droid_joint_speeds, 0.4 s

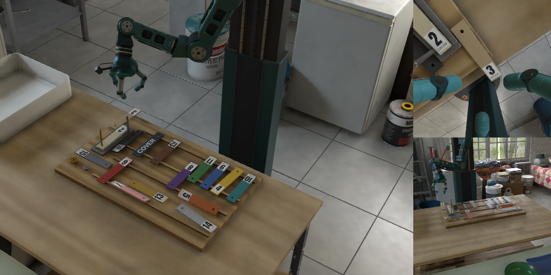R joints 65 16 95 38 -103 108, 298 -328 143, -6 -1 -100, -95 -32 6, 56, tips 0 -36 142, 32 18 142, -32 18 142. Torso joints 841. Base. Camera 1652 707 1326, -69 -35 -64, -48 88 3

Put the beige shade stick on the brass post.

[0.11, -0.10, -0.47, 0.08, 0.37, -0.52, 0.67, 0.000, 0.002, 0.004, -0.009, -0.007, -0.005, 0.009, -0.007, -0.005, 0.000, 0.000, 0.000, 0.000]
